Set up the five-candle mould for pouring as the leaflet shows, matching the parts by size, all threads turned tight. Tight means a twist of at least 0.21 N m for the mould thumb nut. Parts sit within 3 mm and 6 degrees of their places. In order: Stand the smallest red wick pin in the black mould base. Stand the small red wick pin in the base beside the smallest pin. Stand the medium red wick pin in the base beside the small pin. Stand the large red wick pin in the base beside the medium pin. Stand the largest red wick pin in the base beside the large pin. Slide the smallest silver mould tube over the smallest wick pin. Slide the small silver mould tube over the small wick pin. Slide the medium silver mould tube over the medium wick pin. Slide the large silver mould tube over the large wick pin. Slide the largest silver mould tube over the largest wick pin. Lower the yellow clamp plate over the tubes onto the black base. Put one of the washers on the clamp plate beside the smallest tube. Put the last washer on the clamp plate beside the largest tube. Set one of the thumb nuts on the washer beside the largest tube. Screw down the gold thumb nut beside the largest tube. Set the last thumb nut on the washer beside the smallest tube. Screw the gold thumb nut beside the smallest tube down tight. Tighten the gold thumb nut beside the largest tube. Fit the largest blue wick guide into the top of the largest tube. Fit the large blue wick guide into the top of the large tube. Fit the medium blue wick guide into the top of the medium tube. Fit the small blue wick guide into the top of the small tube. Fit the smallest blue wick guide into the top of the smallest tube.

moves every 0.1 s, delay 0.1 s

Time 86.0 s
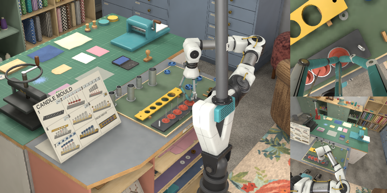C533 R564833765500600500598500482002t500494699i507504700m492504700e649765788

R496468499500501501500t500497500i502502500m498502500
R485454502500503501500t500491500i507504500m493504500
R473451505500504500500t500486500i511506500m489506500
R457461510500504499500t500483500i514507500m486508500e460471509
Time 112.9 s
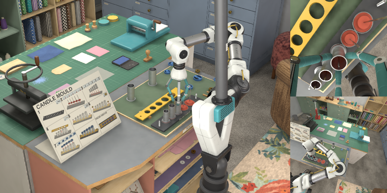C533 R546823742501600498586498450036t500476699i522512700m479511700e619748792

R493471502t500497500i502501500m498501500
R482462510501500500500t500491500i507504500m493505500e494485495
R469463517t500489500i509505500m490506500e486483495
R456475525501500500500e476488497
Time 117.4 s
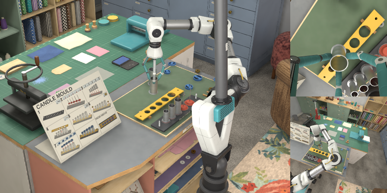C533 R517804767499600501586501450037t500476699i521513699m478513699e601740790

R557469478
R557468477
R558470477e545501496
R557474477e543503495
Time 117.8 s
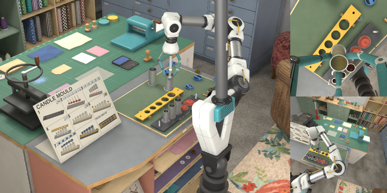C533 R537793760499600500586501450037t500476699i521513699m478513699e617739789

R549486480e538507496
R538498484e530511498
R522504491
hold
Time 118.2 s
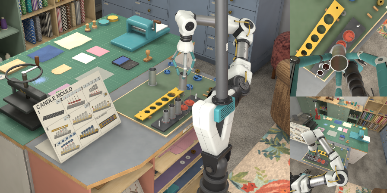C533 R554790754499600501586501450037t500476699i521513699m478513699e631741788

hold
hold
R500498498500500499500
hold
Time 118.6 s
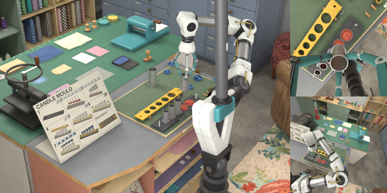C533 R555790753500600500586500450037t500476699i521513699m478513699e632742788

R500501498
R500514498
R500530499
R500546499499500500500
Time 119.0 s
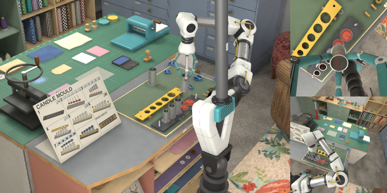C533 R555793753501600500586500450037t500476699i521513699m478513699e632742788

R500555499e510525506
R500552499499500499500e507521505
R500543498e507516504
R500531498
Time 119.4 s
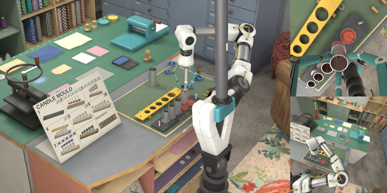C533 R555811753501600499586498450037t500476699i521513699m478513699e634749790

R500522498
R500514498
R500509499
hold
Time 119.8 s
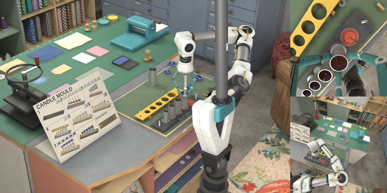C533 R555819753502600499586498450037t500476699i521513699m478513699e634752791

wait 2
R500499498t500509498i488492496m512492496
Rt500503499i496497499m504497499
Rt500499500i501500500m499500500
R500497499t500499500i501501500m499501500
R499485499t500499500i501501500m498501500
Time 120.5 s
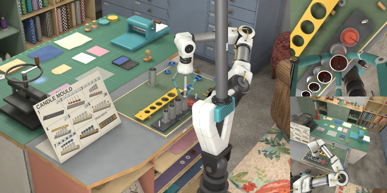C533 R555820753501600499586498450040t500475699i523514699m477513699e634752791

R498470501t500498500i502501500m498501500
R493456509t500494500i505502500m495503500
R487452519t500489500i509505500m491505500
R479462533t500489500i509505500e493490499
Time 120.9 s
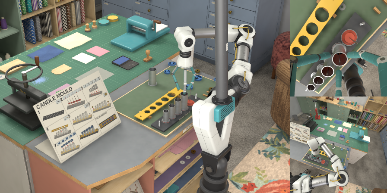C533 R554810755501600499586498450049t500469699i527516699m473516699e633750791

R473478543501500500500m495503500e491492500
R469494550
R467503552
R467508553501500501500
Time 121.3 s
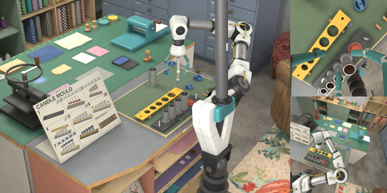C533 R544803770501600499586498450066t500461699i534520699m466520699e629746790

R467510553
R467510553e477504504
R467510553e474501503
R467510553e472500502
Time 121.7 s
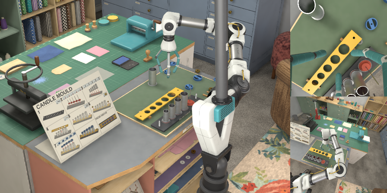C533 R533806790501600498586498450066t500461699i534520699m466520699e621748792

R467510552
R467510552
R467510551
R471508545502500501500
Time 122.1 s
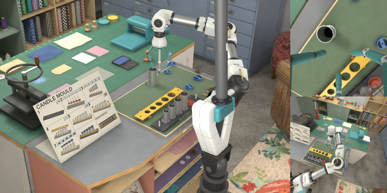C533 R521810809501600498586498450066t500461699i534520699m466520699e609748793

R477506536
R486503522
hold
hold
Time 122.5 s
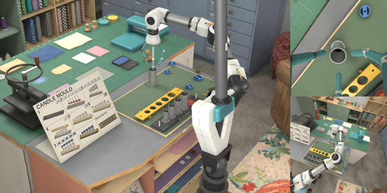C533 R514813821501600499586499450066t500461699i534520699m466520699e598750792

hold
hold
R500510498t500504500i496497500m504498500
R500520498
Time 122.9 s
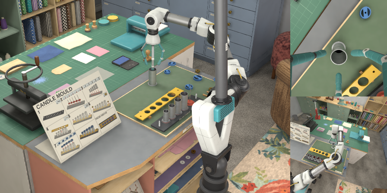C533 R514813821500600500586500450066t500461699i534520699m466520699e598750792

R501525498t500504500i496498500m504498500
R501520499t500500501i499500500m500499500
R501512498t500505500i494496499m506496499
Rt500502500i498499500m501499500
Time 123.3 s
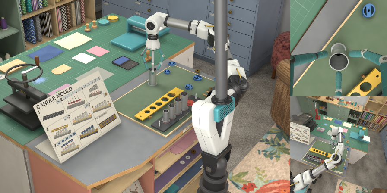C533 R514821821501600500586500450057t500465700i530517699m470517699e599753793

Rt500504500i496498500m504498500
Rt500500501i502501501m499501501
Rt500499500
Rt500503499i498499500m502499500
Rt500506500i495497500m504497500
Rt500505500
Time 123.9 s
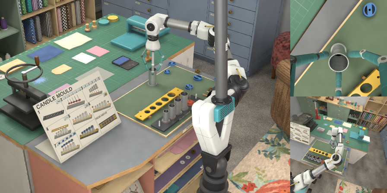C533 R514822821500600500586500450050t500469699i527516700m473516699e599753794

Rt500501500i498499500m501499500
R500498498t500505498i492495497m507496498
R500496498t500510497i486492495m514492496
R500492498t500513496i483490494m517491494
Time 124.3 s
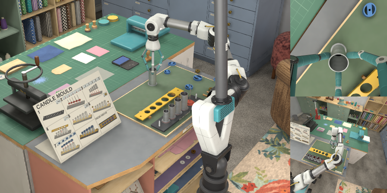C533 R514822821500600500586500450042t500473699i523513699m476513699e599753794

R502480496t500512497
R505468493m517491495e502488497
R512457485e511482496
R520454476
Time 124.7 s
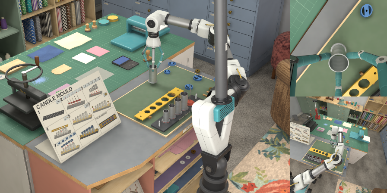C533 R515815820500600500586500450040t500474698i523513699m477513699e599751793

R529458467
R535465460
R539472456
R540476455
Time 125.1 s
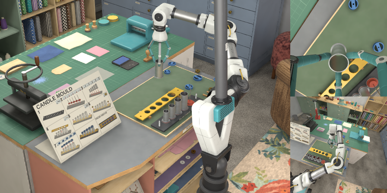C533 R524801809500600501586501450040t500474698i523513699m477513699e609745792

R540477454e539497496
R540478454
R540478454
R540478454
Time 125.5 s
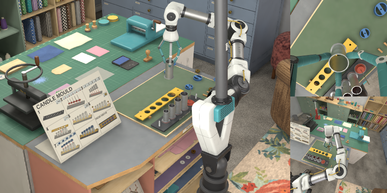C533 R538794794500600501586501450040t500474698i523513699m477513699e623744791

R540478455
R540478454
R540480454e529502493
R539483455
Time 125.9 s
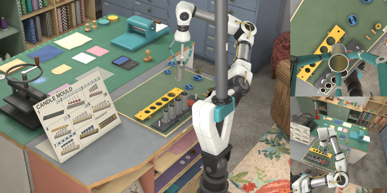C533 R552787778500600501586501450040t500474698i523513699m477513699e634745789

R534492461
R526500469
R515504482
hold
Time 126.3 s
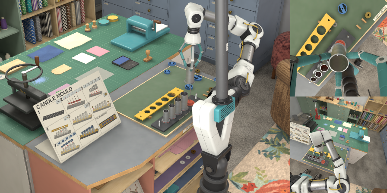C533 R563785766500600501586501450040t500474698i523513699m477513699e642746787

hold
hold
hold
R500510498
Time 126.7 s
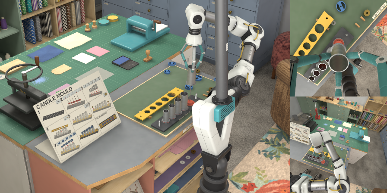C533 R564785765500600500586500450040t500474698i523513699m477513699e643747786

R500522498
R500537498
R500545498
R500548498e514522501
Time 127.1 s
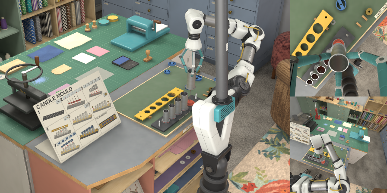C533 R564794765500600500586500450040t500474698i523513699m477513699e644750787

R501547498e513519499
R501540498499500500500
R500532498
R500523499i483492495
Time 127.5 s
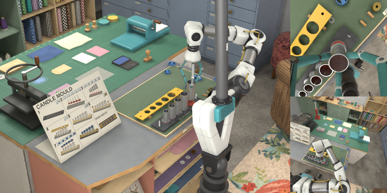C533 R565810764501600499586499450040t500474698i523513699m477513699e647756787

R500518499
R500512498
R500509498
hold
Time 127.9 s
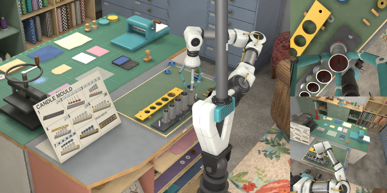C533 R564817765501600499586499450040t500474698i523514699m477513699e648759788

R500501498
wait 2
Rt500505499i492495498m509496498
Rt500499500i500500501m500500501
Ri501501500m499500500
R500497499501500500500t500499500i501501500m499501500
R498484499t500498500i501501499m498501499
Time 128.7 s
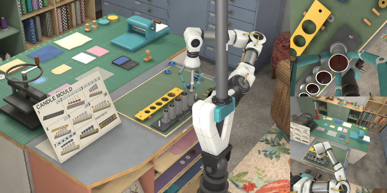C533 R564817764501600499586499450044t500472699i524514700m475514700e648759788

R494469498t500497500i502501500m498501500
R479461496500501500500t500491500i507504500m493504500
R462465495500502500500t500486500i512507500m489507500
R447483494500505500500t500483501i515508500m485509500e452470507
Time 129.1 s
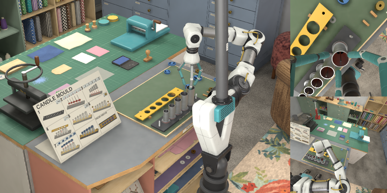C533 R562810764500600500586500449052t500467699i528516699m472516699e645756788

R439502493500507500500t500483501i516509500m485509500e446474506
R438519493501509500500t500487500i512507500m488507500
R441529493501510501500t500493500
R448539494501509501500
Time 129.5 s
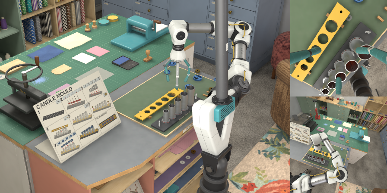C533 R543808763501600499582499443096t500445699i547527699m453527699e625745791

R458547494500506502500
R473548496e475512504
R485543497e486515504
R495527498e497510503
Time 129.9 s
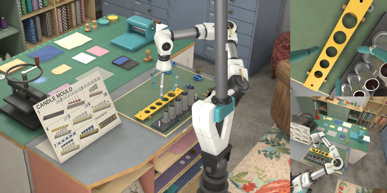C533 R527823761501600500577499437101t500443700i549529699m451528699e609747792

R499513498
hold
hold
hold
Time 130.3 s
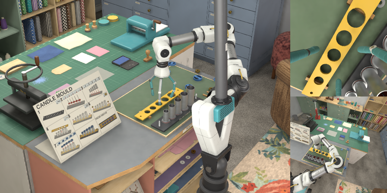C533 R525830761500600500577500437101t500443700i549529699m451528699e608749793

R500513499t500503500i497498500m503499500
R500526499t500505500i495497500m505497500
R500532499t500505500
R500527499t500501500i499499500m501499500
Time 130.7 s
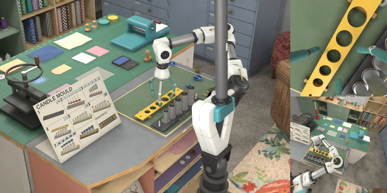C533 R525834761500600500577500437095t500446700i546527699m453527699e607750793

R500516498t500506500i493496500m507496500
Rt500502500i499499500m501499500
Rt500504500i495497500m505497500
Rt500499500i502501500m498501500
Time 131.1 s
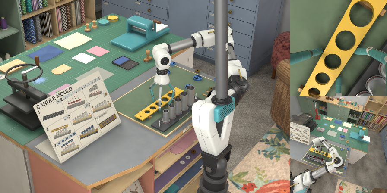C533 R525842761500600500577500437083t500451700i541524699m459524699e606754794

hold
Rt500503500i497499500m503499500
Rt500509500i493496500m508496500
Rt500502500i497498500m503498500
Rt500505499i494496499m506496499
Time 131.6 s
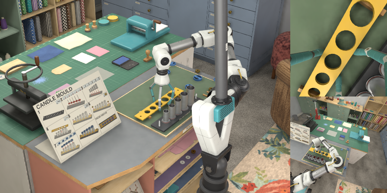C533 R525842761500600500577500437075t500455700i537522699m463522699e606754794

hold
Rt500507499i493496499m507496499
Ri494496500m505496500
R500498499
hold
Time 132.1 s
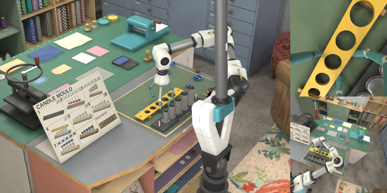C533 R525842761500600500577500437069t500456699i533521699m467521699e606754794

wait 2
R500496499
R500491498
R500478498
R501464497
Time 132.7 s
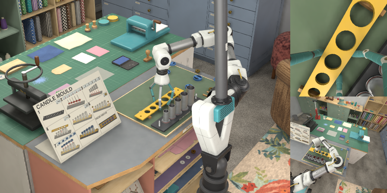C533 R525841761500600500577500437068t500456699i532521699m467521699e606753794

R505451494e510482495
R512443489e515479494
R522443481e520479493
R530447474e525483494
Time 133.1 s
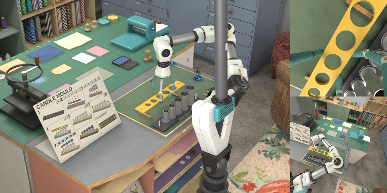C533 R527827760500600500577500437068t500456699i532521699m467521699e609748793

R535451470e526486494
R537452469500500499500e525486493
R537452468e524485492
R536458470
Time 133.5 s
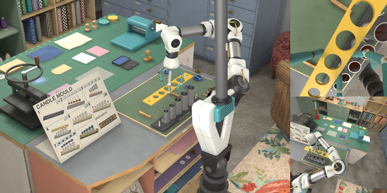C533 R538810751499600500577501437068t500456699i532521699m467521699e617741790

R528484475
R520514483
R510534491
R504537496
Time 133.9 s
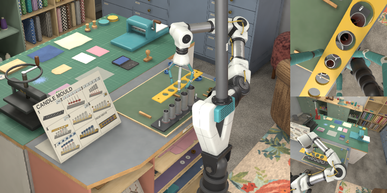C533 R548802742500600500577500437068t500456699i532521699m467521699e623739789

R501525497
R500512498
hold
hold
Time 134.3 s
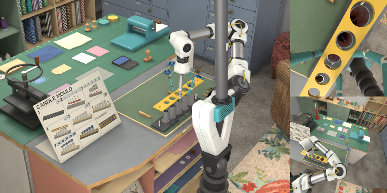C533 R549813742500600500577500437068t500456699i532521699m467521699e623743790

R500498498
hold
R500500497
R500502497
R500503497e504501500
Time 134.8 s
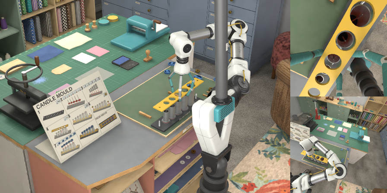C533 R549813741500600500577500437068t500456699i532521699m467521699e623743790

hold
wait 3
R499498498
R499501498
R500504498
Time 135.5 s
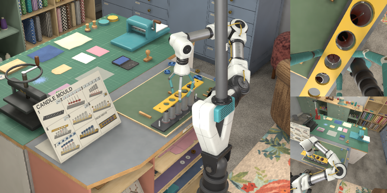C533 R549814741500600500577500437068t500456699i532521699m467521699e622743790

R500505499
R501504499
R501504499500499500500
R501505498
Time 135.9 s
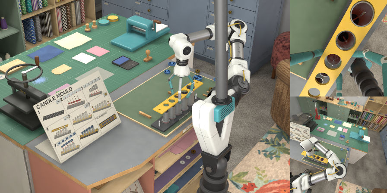C533 R549816741500600500577500437068t500456699i532521699m467521699e622744791

R500504498
hold
hold
hold
